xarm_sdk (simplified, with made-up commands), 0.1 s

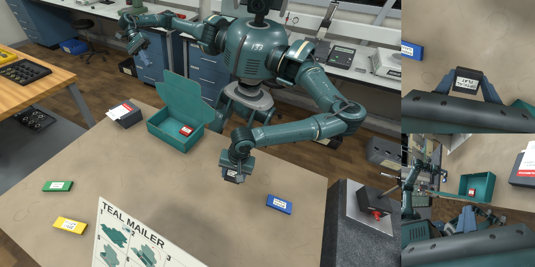R 374 -344 278, 16 76 -63, 44 -63 -64, 0. L 497 255 94, -1 2 -100, 38 -93 -2, 57. Base. Camera 860 387 719, -53 -43 -74, -65 76 3
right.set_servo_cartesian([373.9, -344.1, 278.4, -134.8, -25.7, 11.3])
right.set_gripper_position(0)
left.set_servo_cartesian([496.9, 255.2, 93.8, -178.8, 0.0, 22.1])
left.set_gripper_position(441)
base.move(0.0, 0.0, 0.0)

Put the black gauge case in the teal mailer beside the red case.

right.set_servo_cartesian([373.9, -344.1, 278.7, -134.7, -25.8, 11.3])
left.set_servo_cartesian([491.9, 193.2, 101.3, -178.8, 0.0, 18.9])
left.set_gripper_position(365)
